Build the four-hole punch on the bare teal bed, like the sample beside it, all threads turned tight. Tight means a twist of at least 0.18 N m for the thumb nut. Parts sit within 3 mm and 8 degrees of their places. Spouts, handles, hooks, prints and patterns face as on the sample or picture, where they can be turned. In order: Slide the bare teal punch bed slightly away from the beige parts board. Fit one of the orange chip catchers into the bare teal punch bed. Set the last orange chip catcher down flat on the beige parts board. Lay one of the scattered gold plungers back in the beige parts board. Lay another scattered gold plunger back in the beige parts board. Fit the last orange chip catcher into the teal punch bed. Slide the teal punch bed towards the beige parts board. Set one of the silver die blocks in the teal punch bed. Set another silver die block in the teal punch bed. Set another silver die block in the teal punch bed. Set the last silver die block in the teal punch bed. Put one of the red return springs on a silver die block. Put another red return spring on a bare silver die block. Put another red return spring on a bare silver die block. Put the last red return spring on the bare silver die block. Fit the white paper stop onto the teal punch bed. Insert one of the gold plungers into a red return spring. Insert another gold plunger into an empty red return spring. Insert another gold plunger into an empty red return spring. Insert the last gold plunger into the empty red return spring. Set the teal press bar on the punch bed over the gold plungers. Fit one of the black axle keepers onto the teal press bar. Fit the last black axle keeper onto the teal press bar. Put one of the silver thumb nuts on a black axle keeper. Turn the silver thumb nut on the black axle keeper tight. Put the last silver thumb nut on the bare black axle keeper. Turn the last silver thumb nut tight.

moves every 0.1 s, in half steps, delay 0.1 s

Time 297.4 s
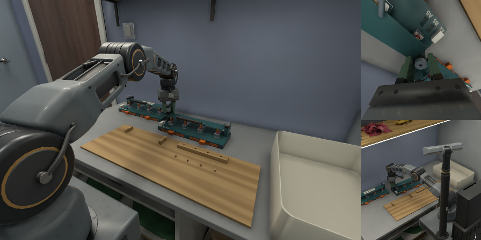C524 R488575446501600500416500446032e463509366

R500500500500388500500
R500500500500388500500
R500500500500388500500
R500500500500388500500
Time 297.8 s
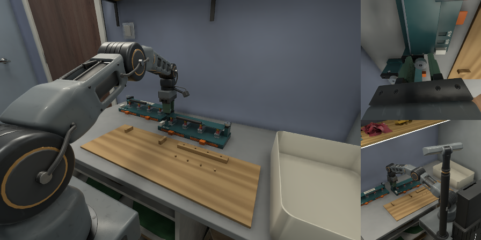C524 R487575446501600500473500404032e463509366

R500500500500390500500
R500500500500388500500
R500500500500388500500
R500500500500390500500
